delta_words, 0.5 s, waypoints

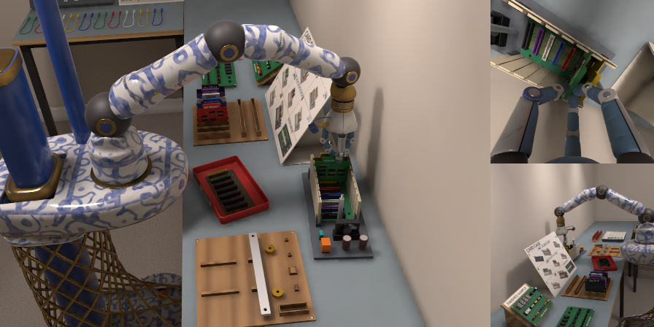R 228 882 1120, -1 100 -8, 1 8 100, 5, tips 0 -14 146, 7 6 144, -6 6 144. Base. Camera 1003, -2 63 78, 100 3 0

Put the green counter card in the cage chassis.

R down 5 tipaway 0 open 2t500499500i501501500m499501500
